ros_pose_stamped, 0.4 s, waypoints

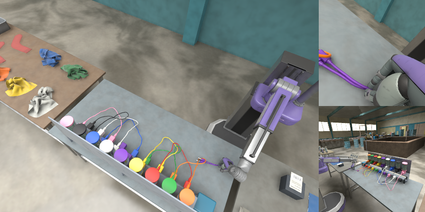R 637 -117 15, 12 -17 -98, -94 -34 -6, 0, tips 15 44 122, 16 60 122, 7 33 71, -7 28 64, -17 31 56. Base. Camera 1222 -362 1309, -50 -26 -83, -54 84 6
pose: {position: {x: 0.6366, y: -0.1173, z: 0.0149}, orientation: {x: 0.811, y: -0.575, z: 0.101, w: 0.036}}
gripper: {position: 0.0000}
thumb: {thumb_x: 0.0151, thumb_y: 0.0440, thumb_z: 0.1215}
index: {index_x: 0.0160, index_y: 0.0603, index_z: 0.1219}
middle: {middle_x: 0.0071, middle_y: 0.0335, middle_z: 0.0714}
ring: {ring_x: -0.0075, ring_y: 0.0284, ring_z: 0.0641}
little: {little_x: -0.0168, little_y: 0.0309, little_z: 0.0565}
base: {forward: 0.0000, left: 0.0000, turn_left: 0.000}

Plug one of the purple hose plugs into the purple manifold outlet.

pose: {position: {x: 0.6097, y: -0.0755, z: 0.0132}, orientation: {x: 0.847, y: -0.521, z: 0.104, w: 0.030}}
thumb: {thumb_x: 0.0175, thumb_y: 0.0645, thumb_z: 0.1117}
index: {index_x: 0.0194, index_y: 0.0400, index_z: 0.1148}
middle: {middle_x: 0.0074, middle_y: 0.0329, middle_z: 0.0695}
ring: {ring_x: -0.0078, ring_y: 0.0284, ring_z: 0.0636}
little: {little_x: -0.0169, little_y: 0.0313, little_z: 0.0570}
